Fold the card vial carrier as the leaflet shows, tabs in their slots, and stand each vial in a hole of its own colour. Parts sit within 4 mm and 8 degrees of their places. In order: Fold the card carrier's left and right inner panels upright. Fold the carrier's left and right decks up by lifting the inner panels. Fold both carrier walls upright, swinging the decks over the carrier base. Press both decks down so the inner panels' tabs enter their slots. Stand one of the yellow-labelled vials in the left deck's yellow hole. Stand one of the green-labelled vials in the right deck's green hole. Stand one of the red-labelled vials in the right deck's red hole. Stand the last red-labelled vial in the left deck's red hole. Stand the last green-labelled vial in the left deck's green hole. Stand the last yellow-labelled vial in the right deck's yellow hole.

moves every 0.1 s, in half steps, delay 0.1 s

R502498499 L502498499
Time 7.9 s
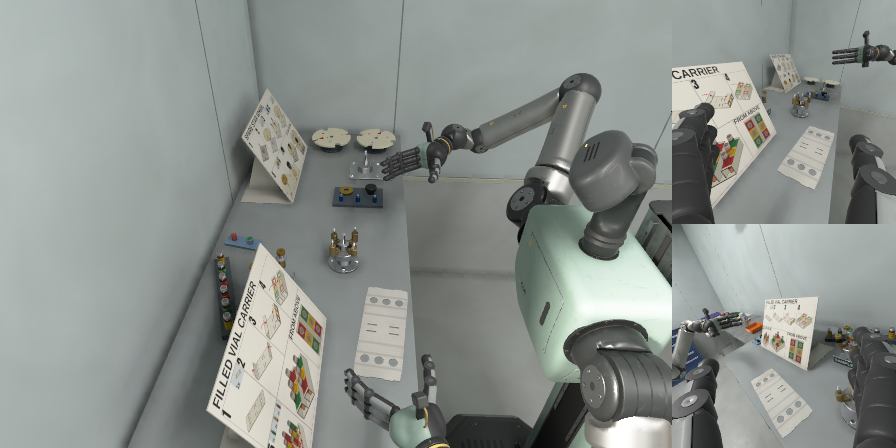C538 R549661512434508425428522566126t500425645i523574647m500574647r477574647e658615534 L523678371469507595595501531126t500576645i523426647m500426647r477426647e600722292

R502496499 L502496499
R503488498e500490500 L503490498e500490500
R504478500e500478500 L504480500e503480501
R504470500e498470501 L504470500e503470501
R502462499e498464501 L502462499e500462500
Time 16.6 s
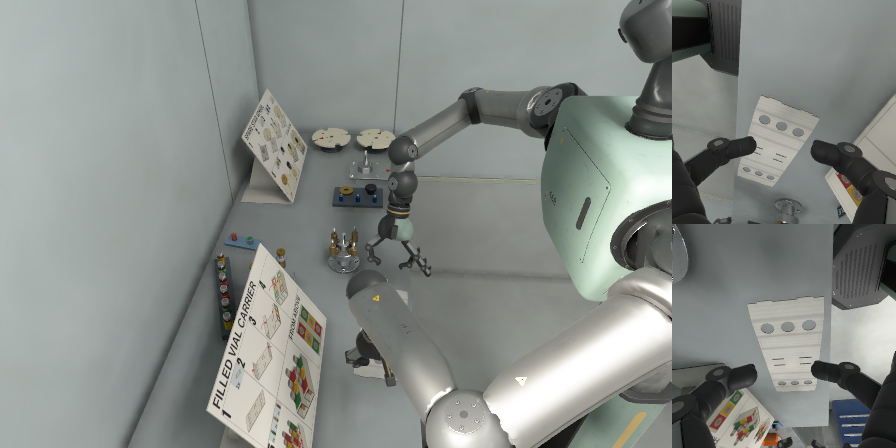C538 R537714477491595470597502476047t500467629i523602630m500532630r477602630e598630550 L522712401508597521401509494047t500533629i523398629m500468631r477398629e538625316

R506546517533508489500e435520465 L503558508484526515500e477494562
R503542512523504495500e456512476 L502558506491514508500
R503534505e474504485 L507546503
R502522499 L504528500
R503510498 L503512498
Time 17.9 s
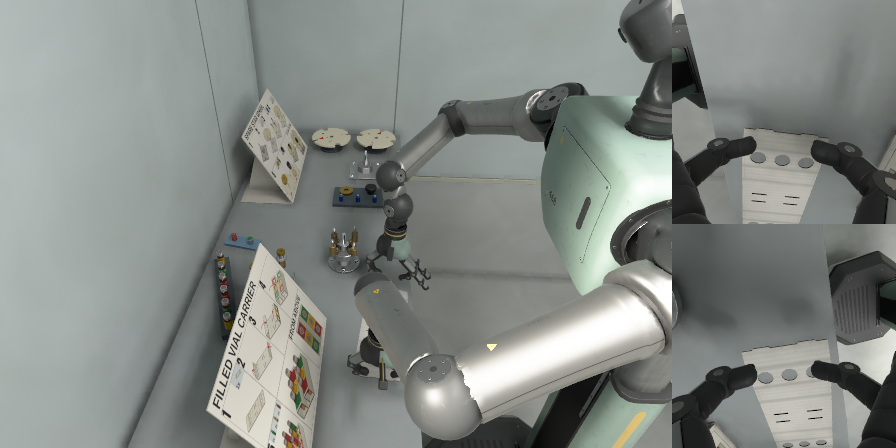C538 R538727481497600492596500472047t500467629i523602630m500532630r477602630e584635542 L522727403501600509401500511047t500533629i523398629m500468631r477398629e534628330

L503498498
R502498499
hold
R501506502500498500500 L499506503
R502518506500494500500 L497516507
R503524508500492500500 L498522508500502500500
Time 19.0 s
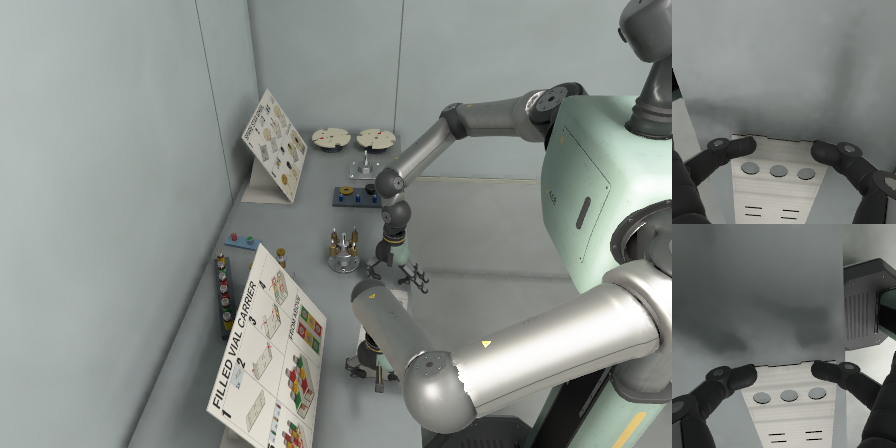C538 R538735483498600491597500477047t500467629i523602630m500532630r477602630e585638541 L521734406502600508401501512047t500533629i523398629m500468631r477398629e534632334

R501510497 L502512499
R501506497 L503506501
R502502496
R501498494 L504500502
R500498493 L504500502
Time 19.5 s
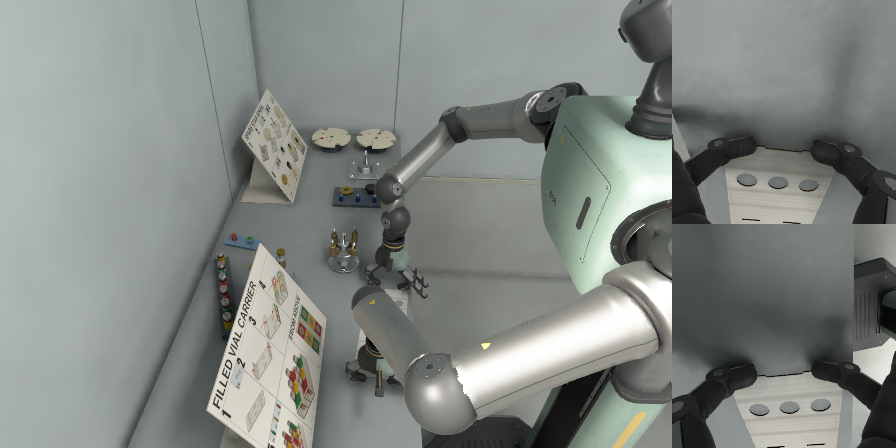C538 R538738482498600491597500477047t500467629i523602630m500532630r477602630e585639540 L521737406501600509401500512047t500533629i523398629m500468630r477398629e535634335

L502498503
R500494493 L502496503
R500492493 L502494503
R500492493 L502492503
R501492490m500501501 L503490505
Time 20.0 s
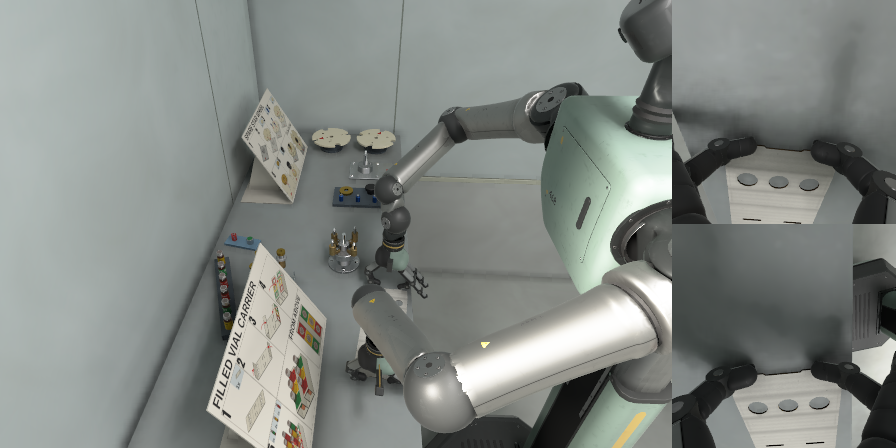C538 R538738482498600492597500477047t500467629i523602630m500531630r477602630e584639540 L521737406501600508401500513047t500533629i523398629m500468630r477398629e535634335

R501490490 L504490507
R500488488 L504490507
R499488487 L504490510
R499490487 L504488510
R498490485 L503490512m500499501
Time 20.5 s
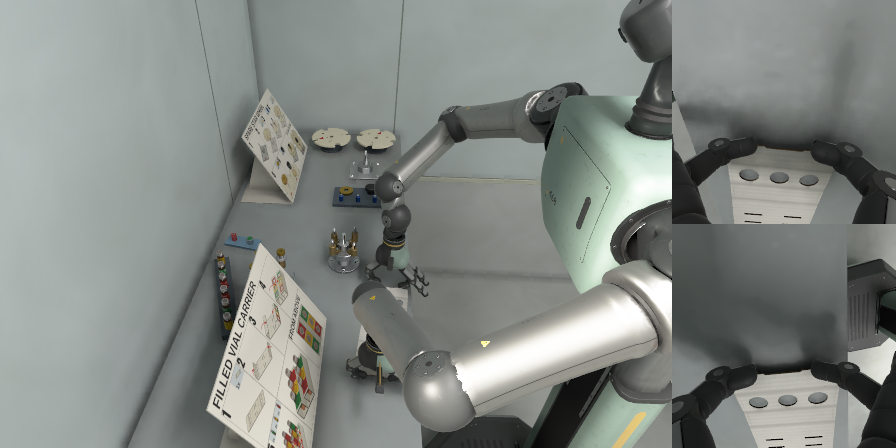C538 R538736482498600492597500478047t500467629i523602630m500531630r477602630e584639540 L521735407501600508401500513047t500533629i523398629m500469630r477398629e534633335

R498490485 L503490512
R498496489m500502501 L503494508m500498501
R500502496 L501500502
R503504505 L498504494
R505506511 L499506487
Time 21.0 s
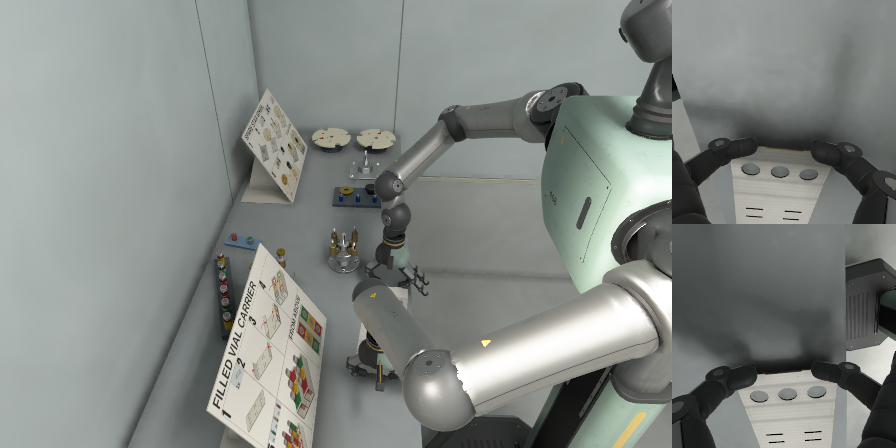C538 R538735481498600491598500478047t500467629i523602630m500532630r477602630e584638540 L522734407501600508401500513047t500533629i523398629m500469630r477398629e534632335

R505508511 L500508486
R503510505m500499499 L501510490m500501500
R502510499504500500500 L500510496497500502500
R501508497507500500500 L501508497494500502500
R499504498506500498500 L502504499496500500500
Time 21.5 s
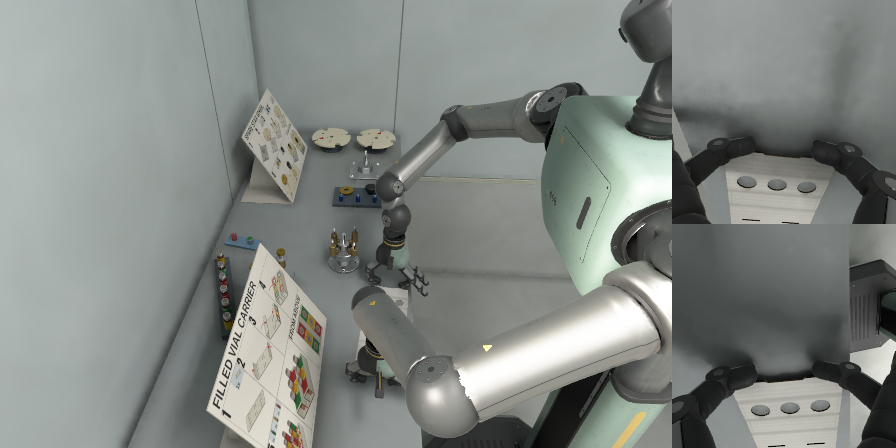C538 R538738483498600493597500477048t500467629i523602630m500532630r477602630e584639540 L521737405500600507401499512048t500533629i523398629m500468631r477398629e535633335

L502502499
R502498499m500500501 L502502499498500501500
hold
hold
Lm500499501
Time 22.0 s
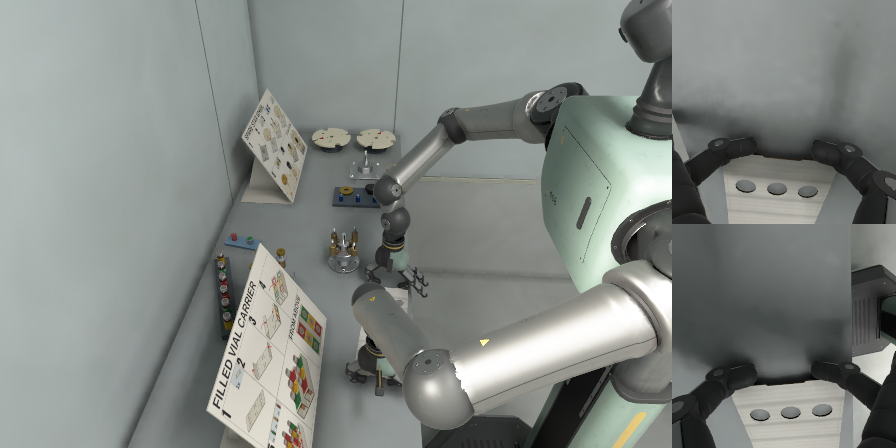C538 R538738484499600495597500477047t500467629i523602630m500531630r477602630e583640539 L521737405500600505401500512047t500533629i523398629m500468630r477398629e535633337

L501500497
R502500499
hold
Rm500501501
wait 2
R502498496497500502500 L503498501504500500500
R501496494492500503500 L504496502507500500500
R502496492 L505496504506500498500
R504496491 L506496506
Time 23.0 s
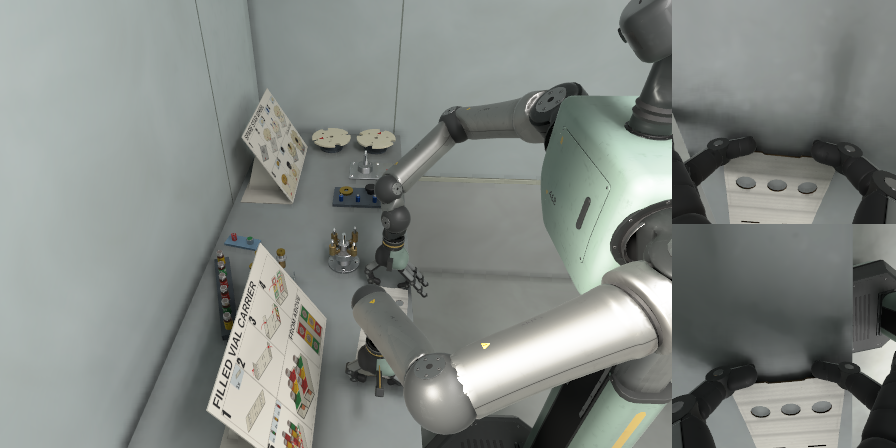C538 R538738483498600491597500477048t500467629i523602630m500532631r477602630e585639541 L521737406501600508401500512048t500533629i523398629m500468631r477398629e535634335

R501494487 L505494508
R500490488m500500499 L504488510m500501500
R499486487 L503484512
R499484484 L504484514
R498482482 L505482516
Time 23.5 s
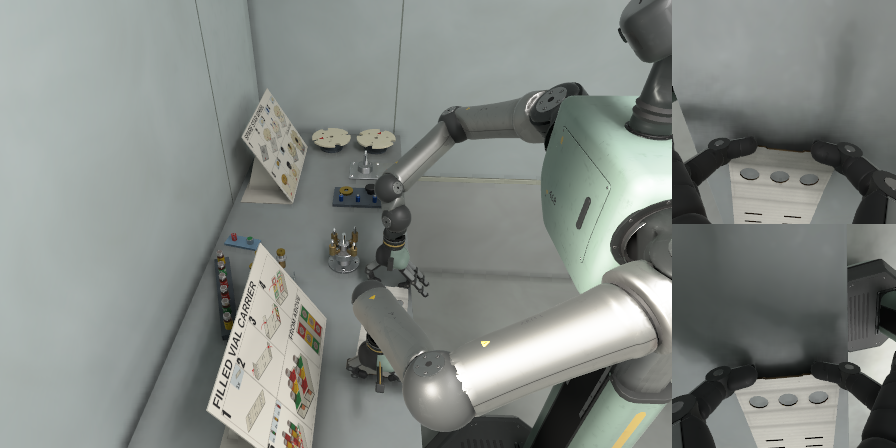C538 R538736482498600492597500478047t500467629i523602630m500532630r477602630e584639540 L522735407501600508401500513047t500533629i523398629m500469631r477398629e535633336

R497482481 L505480518m500499500
R497482476m500501501 L504480521501498502500
R497486476 L505482523
R497490476t500499500m500501502 L506486525
R497492473 L507492526m500499501
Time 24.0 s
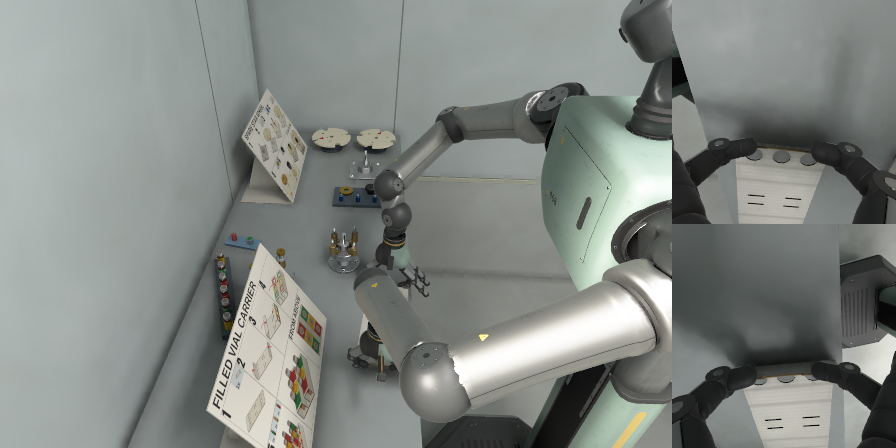C538 R537732477498600491597500477047t500467629i523602630m500531630r477602630e582639539 L522730411501600508401500513047t500533629i523398629m500469630r477398629e533631338

R496494472e476502484 L506496525
R496498472e474498485 L506498525
R496502474e477500486 L507502522m500499501
R497506476e479502485 L506508520m500499501
R499510479e484506486 L505512516
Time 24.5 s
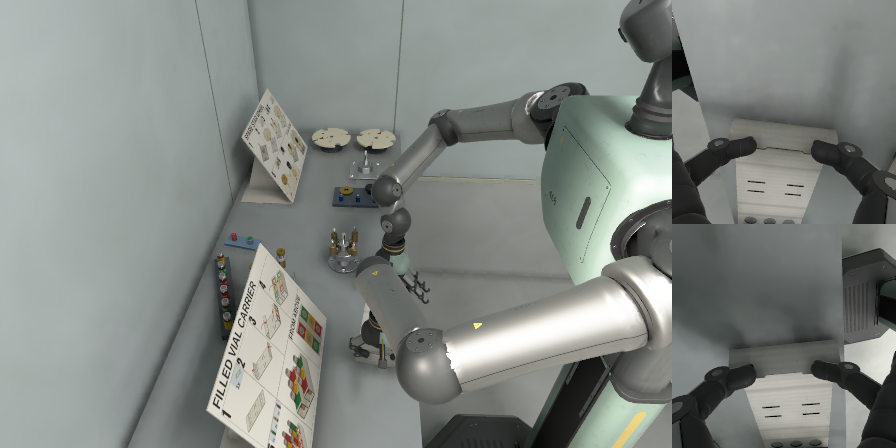C538 R536731470498600491597500477048t500466629i523602630m500532631r477602630e577639536 L524730418501600508401500512047t500533629i523398629m500468630r477398629e533632344

R500514486e490508488 L505512511
R500516488 L504516510
R501518490 L503520505
R500518493 L503520501
R500516496m500501500 L502516499
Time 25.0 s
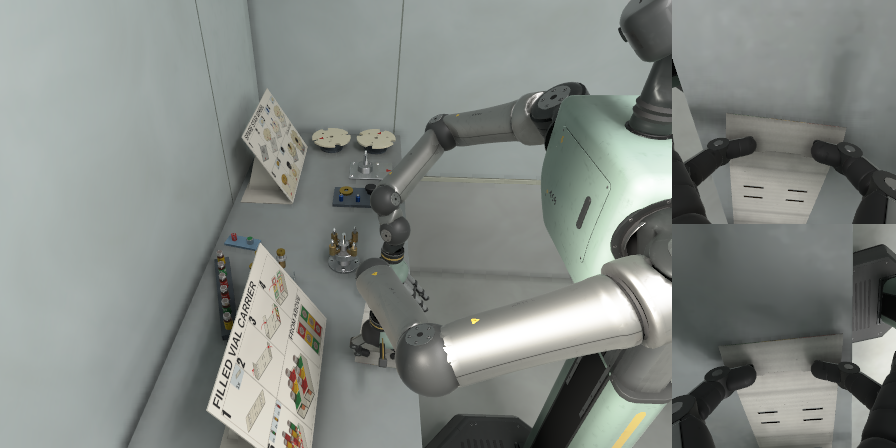C538 R536736467498600491597500477048t500466629i523602630m500532631r477602630e574641533 L524735421501600508401500512048t500533629i523398629m500468631r477398629e533634348

R501508497 L502508499
R503504501 L501502497
R503502505t500501500 L499500491
R504498514m500501502 L498496482
R507496522 L496494474
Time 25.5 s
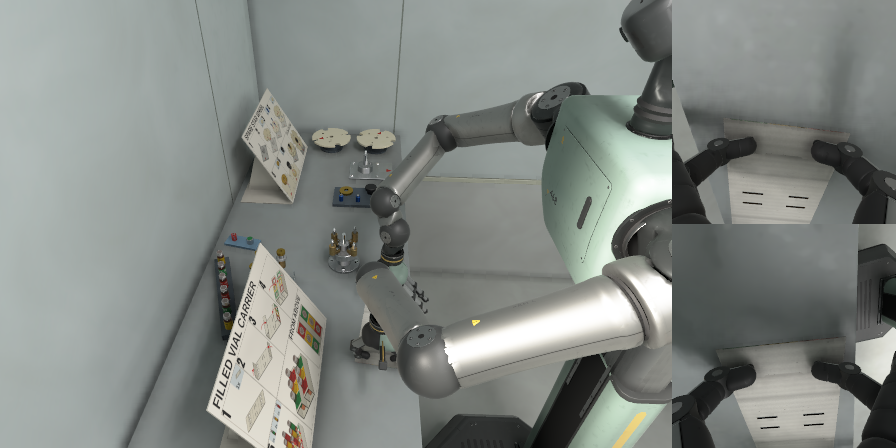C538 R536737468498600491597500477048t500466629i523602630m500532630r477602630e574642533 L524736420501600509401500512048t500533629i523398629m500468630r477398629e534635348

R508496528 L496496472
R510498527503500501500 L498498471498500501500
R508502524507500500500 L499502472494500502500
R505504516509500499500 L496504479494500502500m500501500
R502506511506500498500 L497506488494500502500
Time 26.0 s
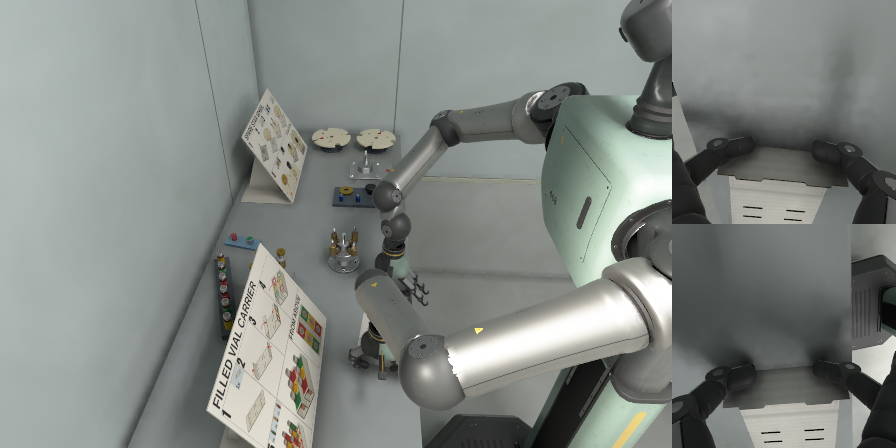C538 R537737475498600495597500477048t500467629i523602630m500533631r477602630e578640536 L523736413500600506401500512048t500533629i523398629m500467631r477398629e534634343

R502506503504500500500m500499499 L500506493
R503504501 L502504496497500499500
R502502499
L502500499498500501500
Rm500500501 L502500499
